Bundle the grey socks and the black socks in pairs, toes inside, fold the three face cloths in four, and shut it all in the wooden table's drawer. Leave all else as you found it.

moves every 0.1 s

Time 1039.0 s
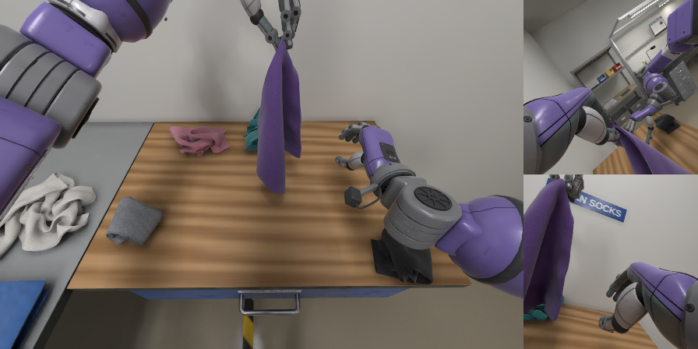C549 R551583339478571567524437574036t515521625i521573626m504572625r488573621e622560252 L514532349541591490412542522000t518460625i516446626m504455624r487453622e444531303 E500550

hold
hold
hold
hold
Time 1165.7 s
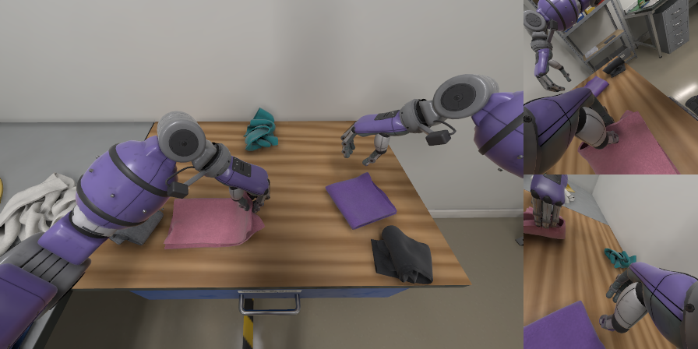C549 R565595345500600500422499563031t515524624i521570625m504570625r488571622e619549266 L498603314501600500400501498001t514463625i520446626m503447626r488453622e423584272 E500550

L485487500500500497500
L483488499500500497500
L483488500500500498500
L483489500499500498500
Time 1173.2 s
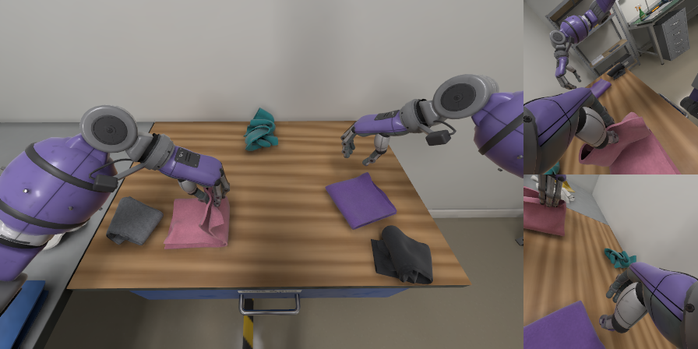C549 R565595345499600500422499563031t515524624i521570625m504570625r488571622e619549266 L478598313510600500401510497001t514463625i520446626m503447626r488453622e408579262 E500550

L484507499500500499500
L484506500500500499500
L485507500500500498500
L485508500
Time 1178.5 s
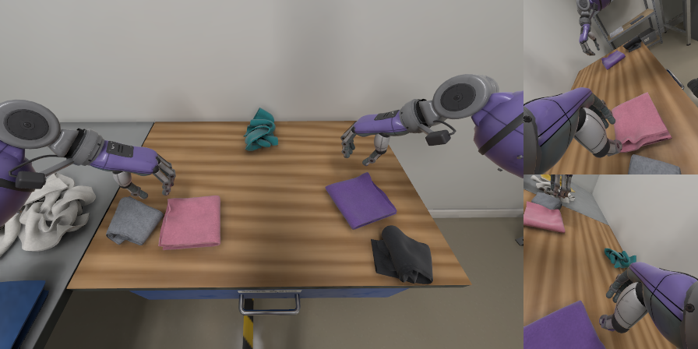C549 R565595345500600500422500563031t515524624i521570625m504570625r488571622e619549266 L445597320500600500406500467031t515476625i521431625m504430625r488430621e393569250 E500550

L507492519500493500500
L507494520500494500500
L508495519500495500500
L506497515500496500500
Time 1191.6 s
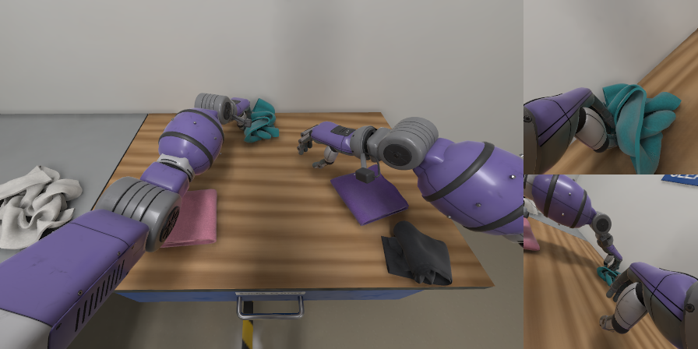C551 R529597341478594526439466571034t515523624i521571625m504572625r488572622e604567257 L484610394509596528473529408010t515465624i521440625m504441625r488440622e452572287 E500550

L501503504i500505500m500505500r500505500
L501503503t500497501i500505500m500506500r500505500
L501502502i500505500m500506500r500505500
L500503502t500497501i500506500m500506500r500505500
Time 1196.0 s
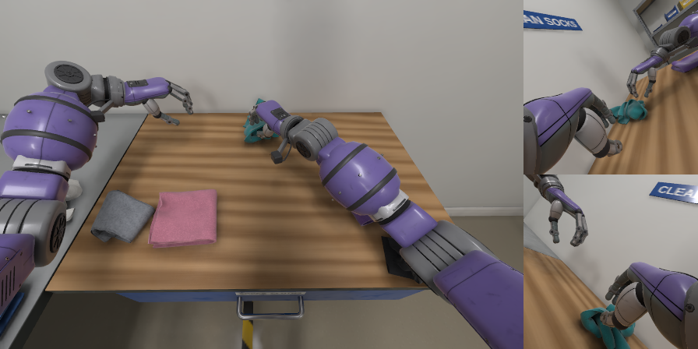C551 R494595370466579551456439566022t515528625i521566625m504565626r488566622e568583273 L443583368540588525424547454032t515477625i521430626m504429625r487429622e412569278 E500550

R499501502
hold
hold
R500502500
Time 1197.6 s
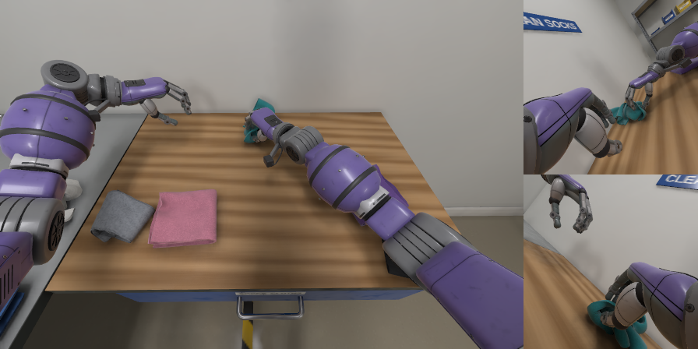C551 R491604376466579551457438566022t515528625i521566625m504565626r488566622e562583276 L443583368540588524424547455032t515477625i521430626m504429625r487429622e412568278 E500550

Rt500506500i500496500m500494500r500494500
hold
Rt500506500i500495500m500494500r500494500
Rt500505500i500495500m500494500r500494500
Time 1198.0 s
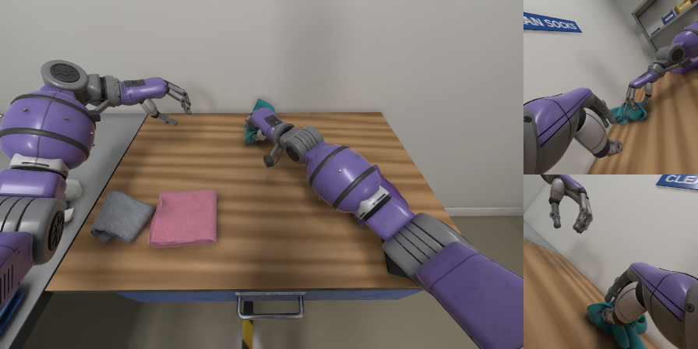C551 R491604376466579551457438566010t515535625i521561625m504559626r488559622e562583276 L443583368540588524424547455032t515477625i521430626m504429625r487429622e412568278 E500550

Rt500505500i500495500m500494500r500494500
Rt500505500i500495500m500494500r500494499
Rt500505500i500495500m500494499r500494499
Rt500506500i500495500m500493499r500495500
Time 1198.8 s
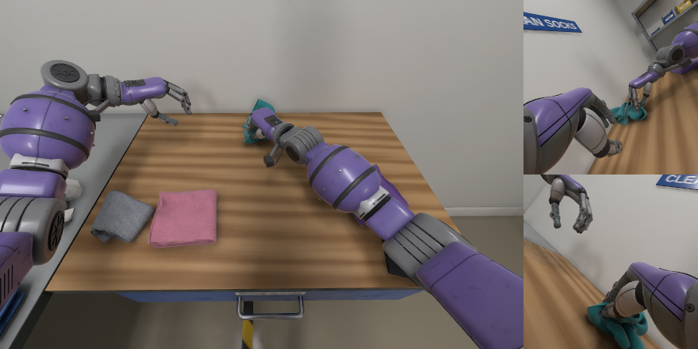C551 R491604376466579551457438566000t515537626i522552626m503550627r488547622e562583276 L443583368540588524424547455032t515477625i521430626m504429625r487429622e412568278 E500550

Rt501516495i499493497m501494497
Rt502525492i498489496m501492496
Rt502530489i498486494m501491495
R501495499 L500498499
R501489498m502491495 L500496497
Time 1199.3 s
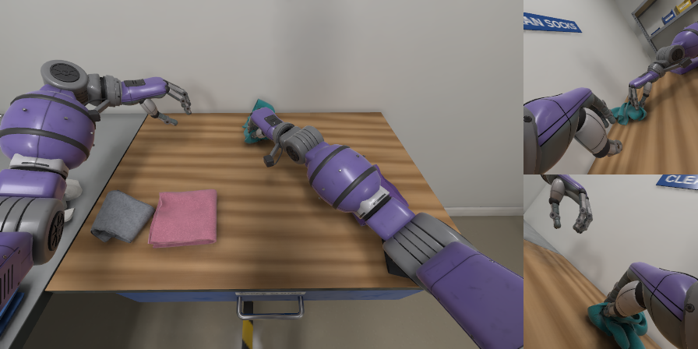C551 R491603376466579551457438566000t514539626i519553626m502549627r488547622e563583276 L443583368540588524424547455032t515477625i521430626m504429625r487429622e412568278 E500550

R502483497 L499493494500499500500
R502477496 L499491492
R503472494 L499489491500499500500
R504470493 L500487490
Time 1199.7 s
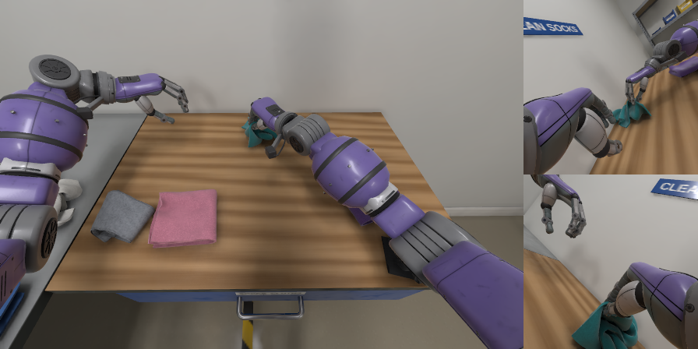C551 R492594374466579551457438566000t514540626i518554626m503550627r488547622e565582276 L442579365540588524424547454032t515477625i521430626m504429625r487429622e410570275 E500550

R504471491499501499500 L500485489500499500500
R504470490 L500484489500498499500
R505470488498501499500 L501483488500498499500
R505472487497502499500 L502482488
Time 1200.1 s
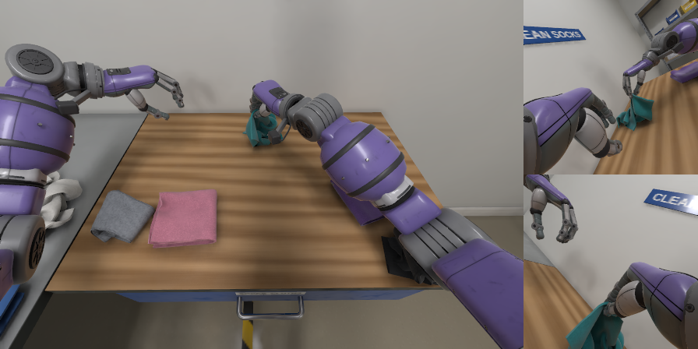C551 R494581370468580550457440568000t514540626i518554626m503550627r488547622e568580277 L443572360540588525426547452032t515477625i521430626m504429625r487429622e407571272 E500550

R506472485497502498500 L503481488500499500500
R506472484498501498500e510489504 L503481488500498499500
R506471484498501498500 L503480487500498499500
R506473484497501499500 L504480487501498499500
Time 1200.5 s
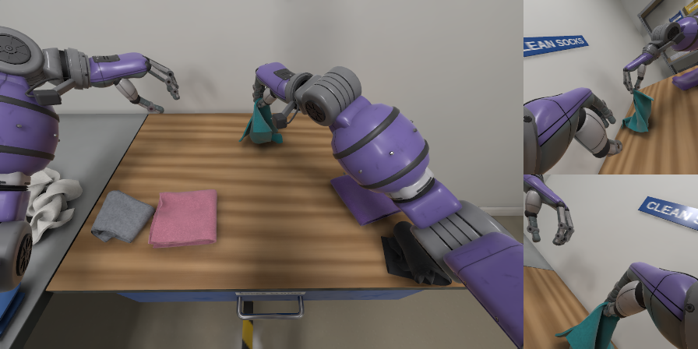C551 R497569363471583548457444571000t514540626i518554626m503550627r488547622e572576278 L444564354539588527427548450032t515477625i521430626m504429625r487429622e404571270 E500550

R506472485497501499500 L504481488
R505472485497501498500 L504481488500499500500
R505471485497502498500 L505481488500498499500
R506471486497502499500 L505482488
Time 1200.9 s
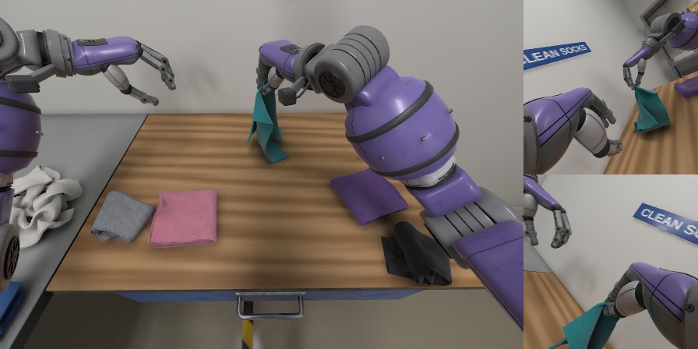C551 R499556356474585545458447574000t514540626i518554626m503550627r488547622e574571281 L446555349539587529429549449032t515477625i521430626m504429625r487429622e401570268 E500550

R506472487498502499500 L505482488500499499500
R506471487498502498500 L506481488
R505474487497502498500 L506483489500499500500
R504476489 L505485490
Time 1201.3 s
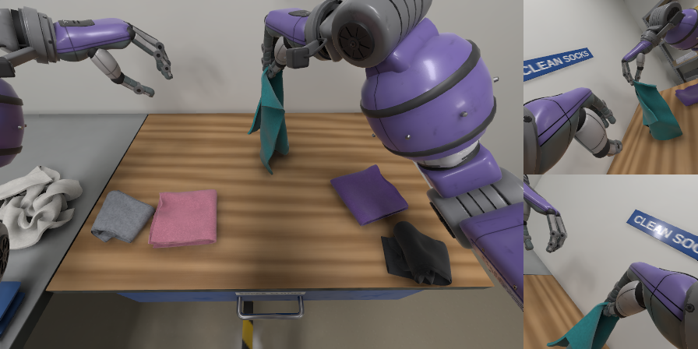C551 R502544350477587543459451577000t514540626i518554626m503550627r488547622e574564286 L448547344539587530431549447032t515477625i521430626m504429625r487429622e399568268 E500550

R503482491498501499500 L504489492501499499500
R502486494 L503492494
R501492497 L502495497
hold
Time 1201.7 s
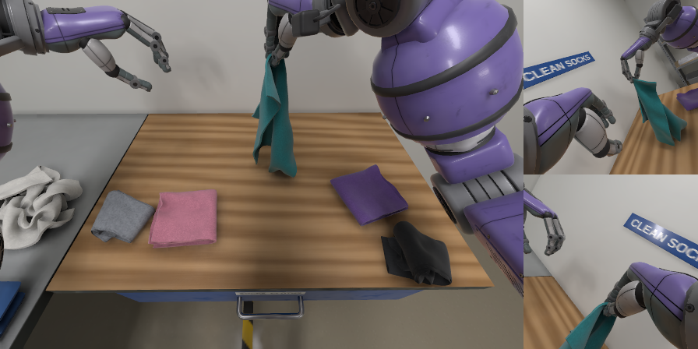C551 R503538347478588542459453578000t514540626i518554626m503550627r488547622e574560288 L449543341540586531431550447032t515477625i521430626m504429625r487429622e399567268 E500550

R500500500
hold
hold
hold
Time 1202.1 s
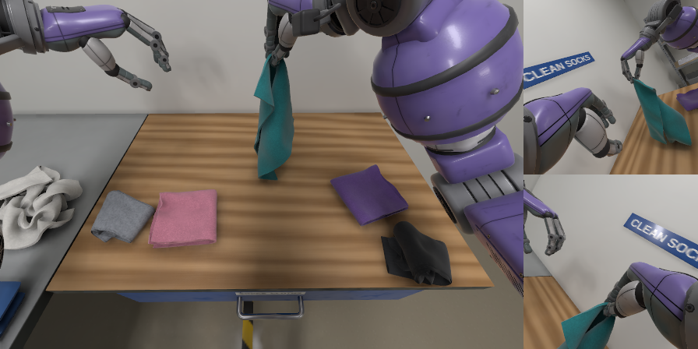C551 R503538347478588542459453578000t514540626i518554626m503550627r488547622e574560288 L450543341540586531431550447032t515477625i521430626m504429625r487429622e399567268 E500550

hold
hold
hold
hold
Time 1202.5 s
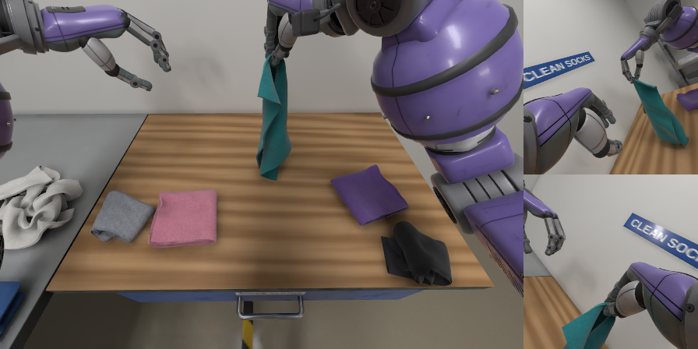C551 R503538347478588542459453578000t514540626i518554626m503550627r488547622e574560288 L450543341540586531431550447032t515477625i521430626m504429625r487429622e399567268 E500550

hold
hold
hold
hold
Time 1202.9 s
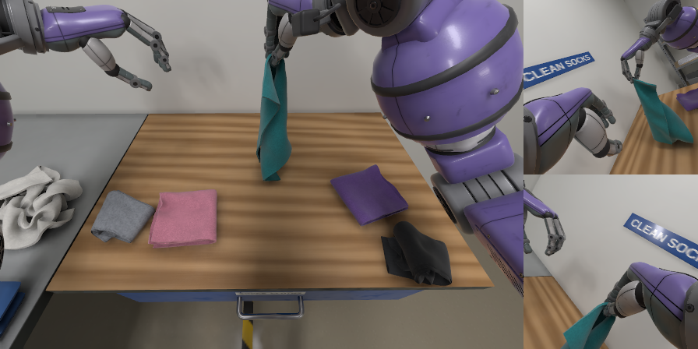C551 R503538347478588542459453578000t514540626i518554626m503550627r488547622e574560288 L450543341540586531431550447032t515477625i521430626m504429625r487429622e399567268 E500550

hold
hold
hold
hold
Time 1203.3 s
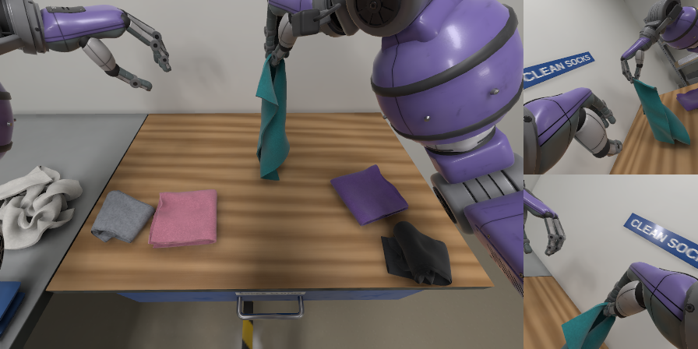C551 R503538347478588542459453578000t514540626i518554626m503550627r488547622e574560288 L450543341540586531431550447032t515477625i521430626m504429625r487429622e399567268 E500550

hold
hold
hold
hold
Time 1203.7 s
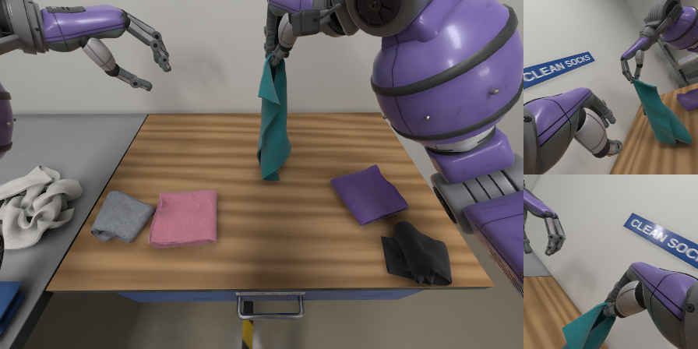C551 R503538347478588542459453578000t514540626i518554626m503550627r488547622e574560288 L450543341540586531431550447032t515477625i521430626m504429625r487429622e399567268 E500550

hold
hold
hold
hold
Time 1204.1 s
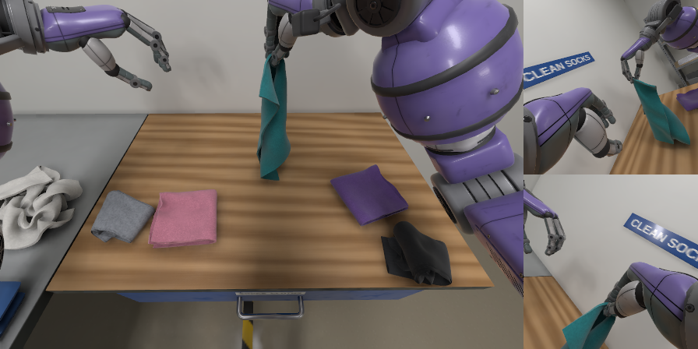C551 R503538347478588542459453578000t514540626i518554626m503550627r488547622e574560288 L450543341540586531431550447032t515477625i521430626m504429625r487429622e399567268 E500550

hold
hold
hold
hold
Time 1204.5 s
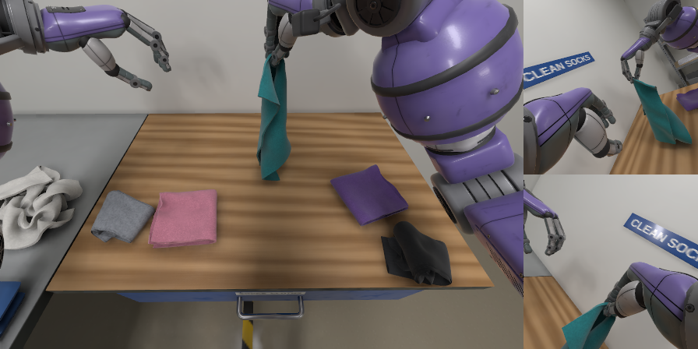C551 R503538347478588542459453578000t514540626i518554626m503550627r488547622e574560288 L450543341540586531431550447032t515477625i521430626m504429625r487429622e399567268 E500550

hold
hold
hold
hold
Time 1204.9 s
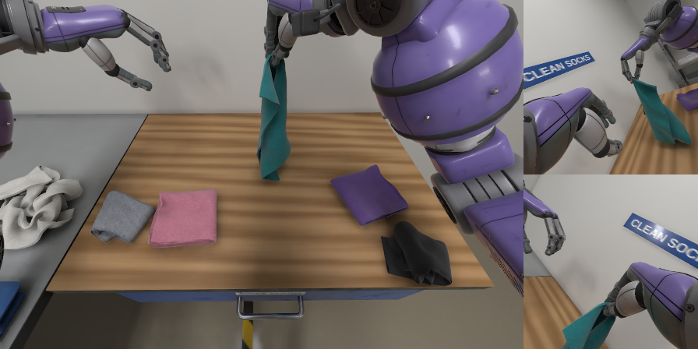C551 R503538347478588542459453578000t514540626i518554626m503550627r488547622e574560288 L450543341540586531431550447032t515477625i521430626m504429625r487429622e399567268 E500550

hold
hold
hold
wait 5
L501500499498499499500t500499500m500501500r500501500
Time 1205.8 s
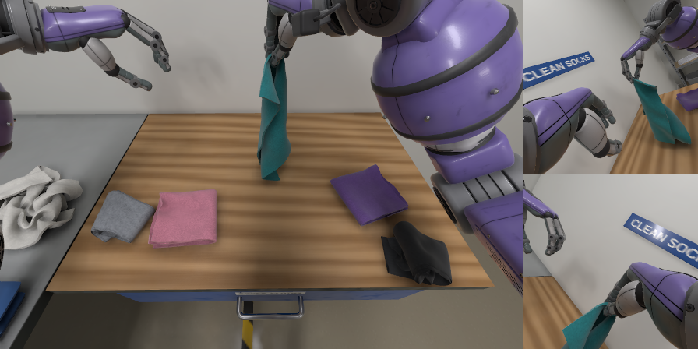C551 R503538347478588542459453578000t514540626i518554626m503550627r488547622e574560288 L450543341540586531431550447032t515477625i521430626m504429625r487429622e399567268 E500550

L503500499496497497500
L505500498495495495500
L507500498494494493500
L507499498493493492500
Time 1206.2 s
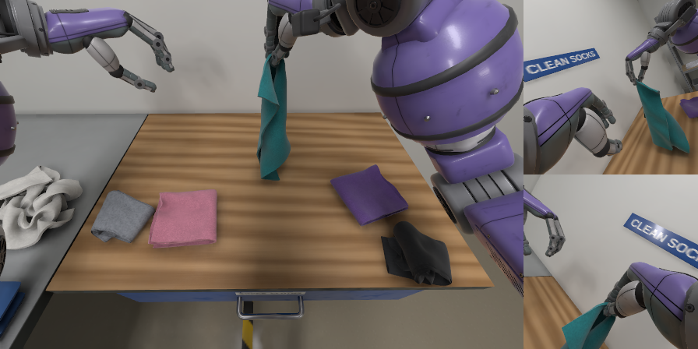C551 R503538347478588542459453578000t514540626i518554626m503550627r488547622e574560288 L452543341544586527439551439031t515476625i521430626m504430625r487430622e399568267 E500550

L508499497492492491500
L510500497491492491500
L510500497491492491500
L510500498491492491500
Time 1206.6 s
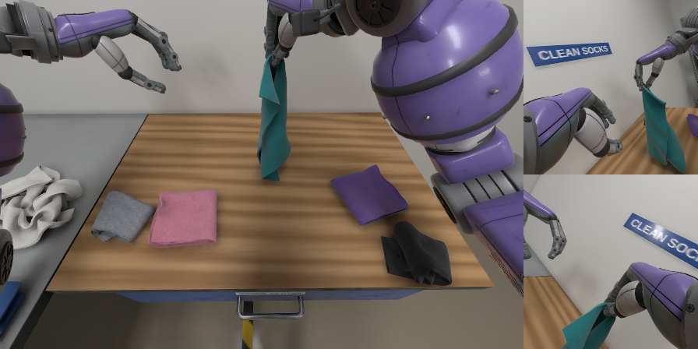C551 R503538347478588542459453578000t514540626i518554626m503550627r488547622e574560288 L456543339552582522454549426031t515476625i521430626m504430625r487430622e400571266 E500550

L511500497491492491500
L511500497491491491500
L510500497492492491500
L511501497492492491500
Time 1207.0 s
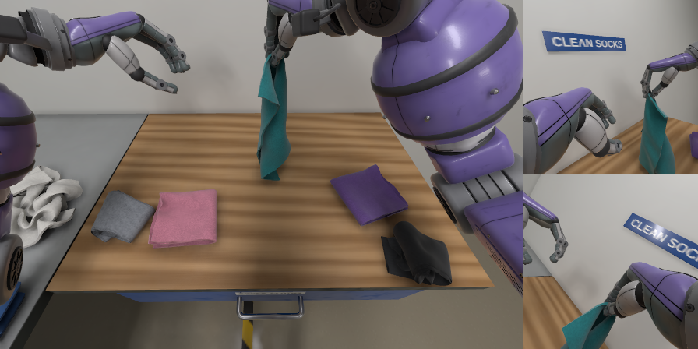C551 R503538347478588542459453578000t514540626i518554626m503550627r488547622e574560288 L461543338561577518471543415031t515476625i521430626m504430625r487430622e402573266 E500550

L512501498491492491500
L512501498491492491500
L512500497491492491500
L512500497491492491500
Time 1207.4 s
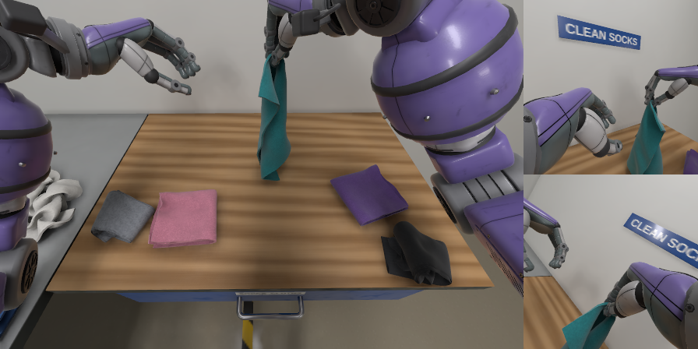C551 R503538347478588542459453578000t514540626i518554626m503550627r488547622e574560288 L466543337569571516487534407031t515476625i521430626m504430625r487430622e405576266 E500550

L513501497491492491500
L513501498492492491500
L513501498492491491500
L514501497491492491500
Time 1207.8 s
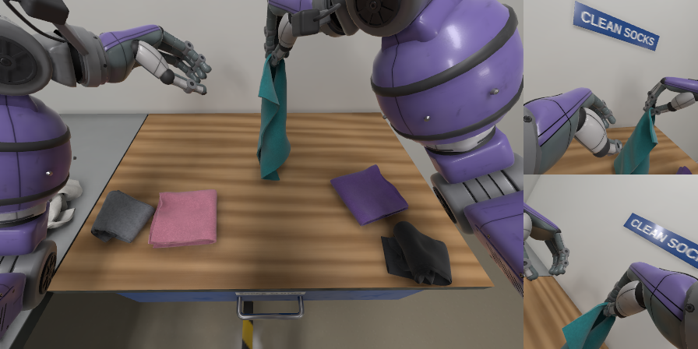C551 R503538347478588542459453578000t514540626i518554626m503550627r488547622e574560288 L472543336576562517503522403031t515476625i521430626m504430625r487430622e409579267 E500550

L514502497491492491500
L515501497491492491500
L515501498491492491500
L515501498492492491500
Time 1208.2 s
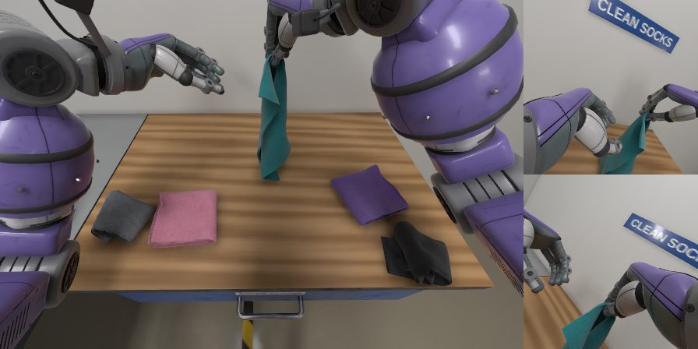C551 R503538347478588542459453578000t514540626i518554626m503550627r488547622e574560288 L479543335582554518517507402031t515476625i521430626m504430625r487430622e415582269 E500550

L516502497491492491500
L516502497491492491500
L516502497492492492500
L516502497492492492500
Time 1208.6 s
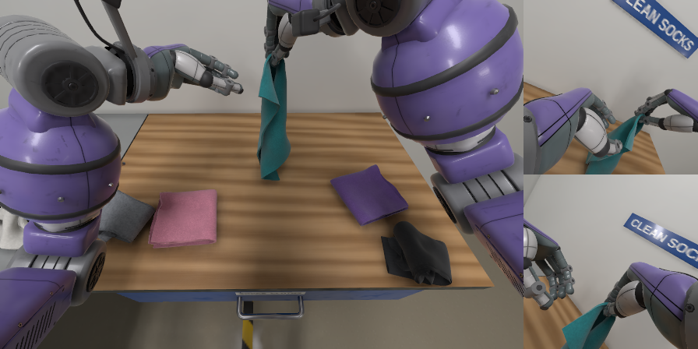C551 R503538347478588542459453578000t514540626i518554626m503550627r488547622e574560288 L486543333586545523529491405031t515476625i521430626m504430625r487430622e423584270 E500550

L514501498493493493500
L511501499494495494500
L508501499496497496500
L504501499498498498500
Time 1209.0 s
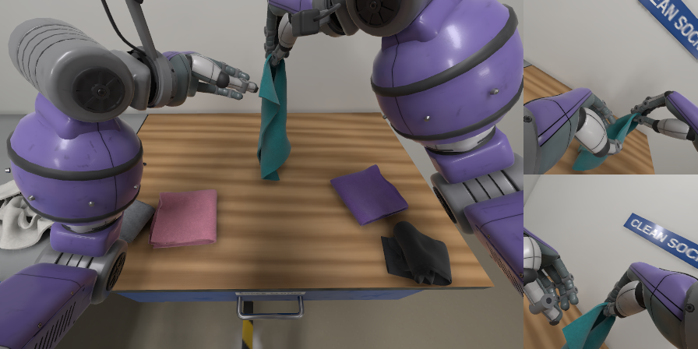C551 R503538347478588542459453578000t514540626i518554626m503550627r488547622e573560288 L491544333588539526535480409031t515476625i521430626m504430625r487430622e429586272 E500550

hold
L500500500
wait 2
L503501501
L506503502
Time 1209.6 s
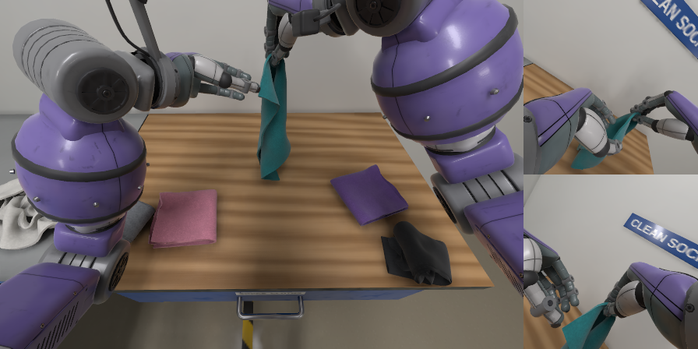C551 R503538347478588542459453578000t514540626i518554626m503550627r488547622e574560288 L492544333588539526536479409031t515476625i521430626m504430625r487430622e430586272 E500550

L510505503
L513506504
L514506504
L514506504
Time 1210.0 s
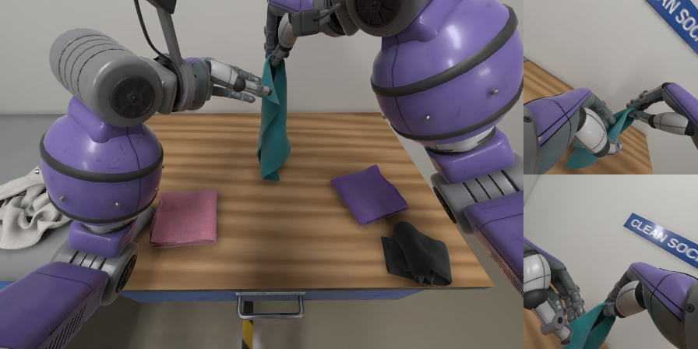C551 R503538347478588542459453578000t514540626i518554626m503550627r488547622e574560288 L497546334588539526536479409031t515476625i521430626m504430625r487430622e434587272 E500550

L511505503
L508503502
L504502501
hold
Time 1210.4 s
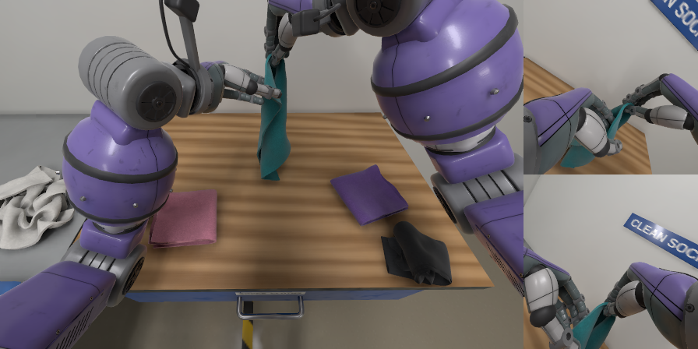C551 R503538347478588542459453578000t514540626i518554626m503550627r488547622e574560288 L501548335588539526536479409031t515476625i521430626m504430625r487430622e436587272 E500550

hold
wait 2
Lt500494500i500506500m500505500r500506500
hold
Lt499494500i500507500m500505500r500506500
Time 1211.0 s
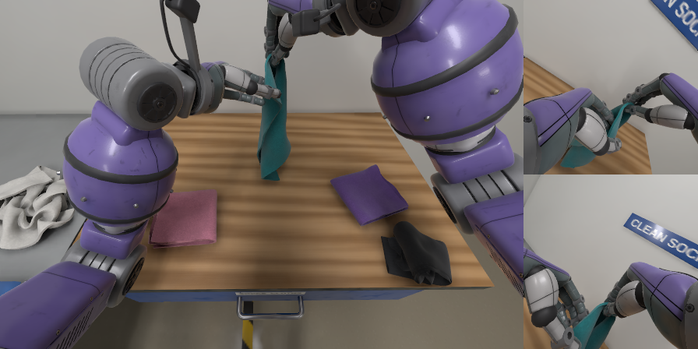C551 R503538347478588542459453578000t514540626i518554626m503550627r488547622e574560288 L501548335588539526536479409022t516472625i521435626m504434625r487435622e436588272 E500550

Lt499495500i500507500m500505500r500506500
Lt500495500i500507500m500505500r500506500
Lt500495500i500507500m500505500r500506500
Lt500495500i500507500m500505500r500506500
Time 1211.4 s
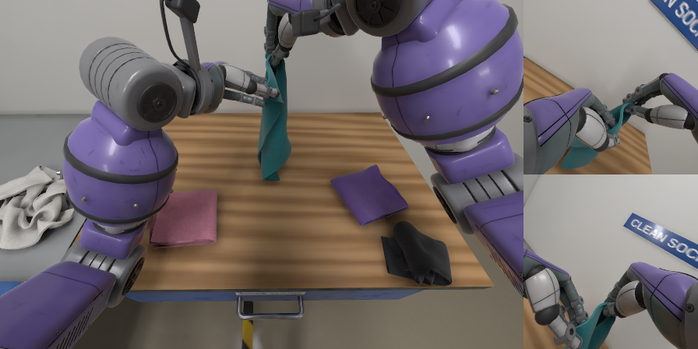C551 R503538347478588542459453578000t514540626i518554626m503550627r488547622e574560288 L501548335588539526536479409009t515466625i521443626m504440625r487442622e436588272 E500550

Lt500495500i500507499m500505500r500506500
Lt500494500i500508498m500505500r500506500
Lt500493499i499508498m500505500r500506499
Lt500491499i499504499m500506500r500505499
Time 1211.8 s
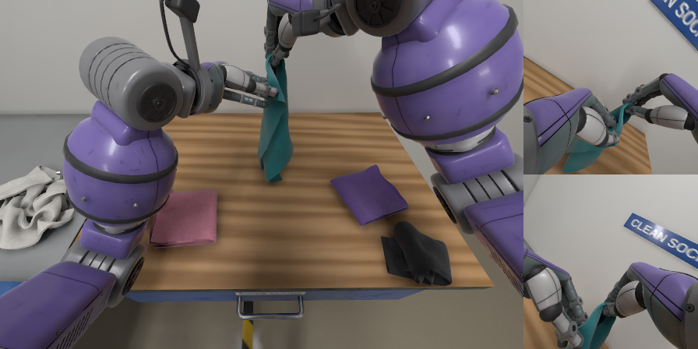C551 R503538347478588542459453578000t514540626i518553626m503550627r488547622e574560288 L501548336588539526536479409002t515463626i522446627m504446626r487450622e436588272 E500550

Lt500495499m500506500
Lm500506499
Lt501484495i499511496m500504497
Lt503474490i498516494m500505496
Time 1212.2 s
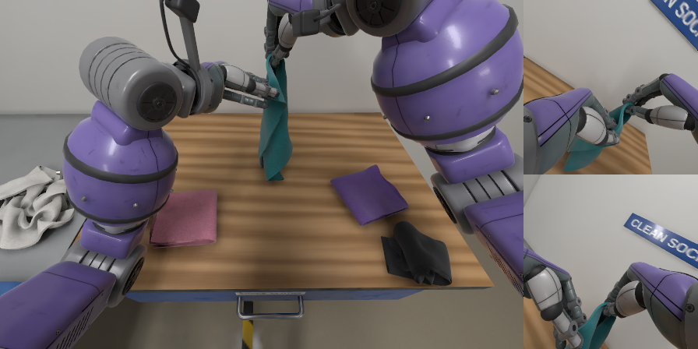C551 R503538347478588542459453578000t514540626i518553626m503550627r488547622e574560288 L501548336588539527537479409000t514464626i521448626m504450626r487453621e436588272 E500550

Lt504467485i498520491m501507495
Lt504467486
hold
Li499521491
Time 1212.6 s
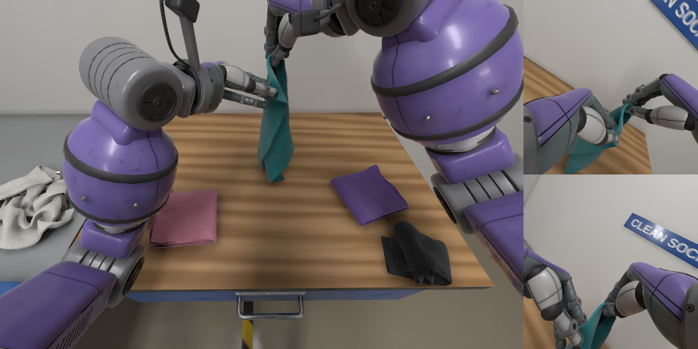C551 R503538347478588542459453578000t514540626i518553626m503550627r488547622e574560288 L501548336588539527537479409000t514461626i520446627m505450625r487453621e436588272 E500550

hold
hold
hold
hold
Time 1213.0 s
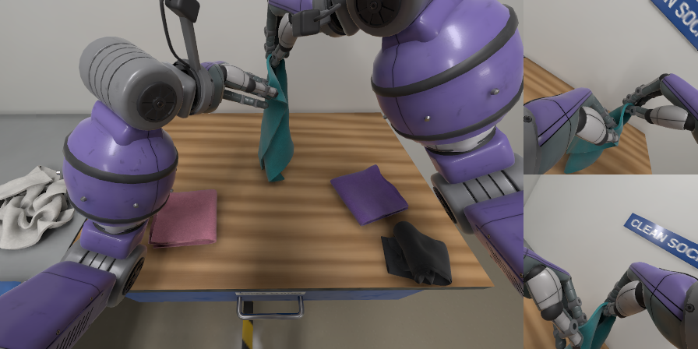C551 R503538347478588542459453578000t514540626i518553626m503550627r488547622e574560288 L501548336588539527537479409000t514461626i521446627m505450625r487453621e436588272 E500550

hold
Rt504526490i501485494m502492495r500501500
Rt503514494i502494497m501500497r499507501
Rt501495498i502508499m501510498r499517502
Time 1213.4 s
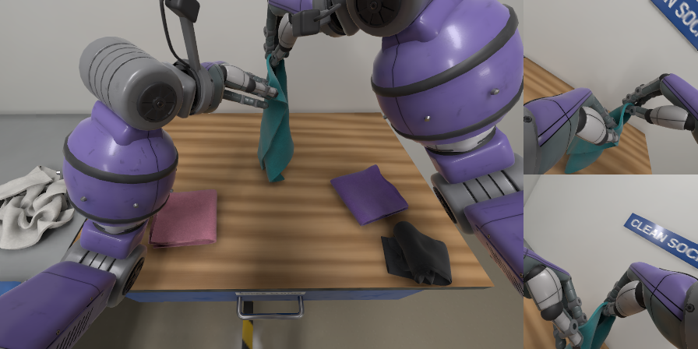C551 R503538347478588542459453578000t515540626i520554626m503551627r487549622e574560288 L501548336588539527536479409000t514461626i521446627m505450625r487453621e436588272 E500550

Rt500485499i501514500m501514500r500519500
Rt500484499i500516499m501518500
Rt500487500i500510500m500511500r501508499
Rt500496500i500503500
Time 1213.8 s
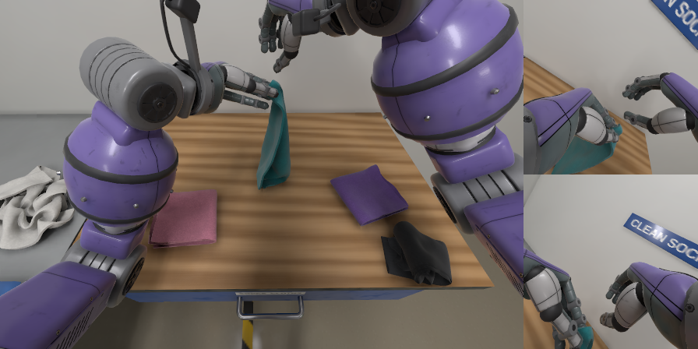C551 R503538347478588542459453578030t515524624i521569625m504569625r487568622e574560288 L501548335588539526536479409000t514461626i521447627m505450625r487453621e436588272 E500550

hold
hold
Rt500501500
hold
